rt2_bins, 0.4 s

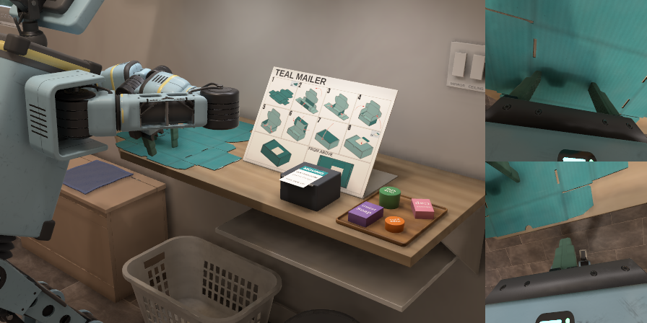R 386 -96 64, 31 9 -95, 2 -100 -9, 0. L 551 49 15, 1 0 -100, 3 -100 0, 92. Base. Camera -672 -1470 738, 67 64 -38, 68 -73 -2

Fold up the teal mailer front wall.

0 128 128 128 128 128 128 255 116 120 126 128 128 124 42 128 128 128
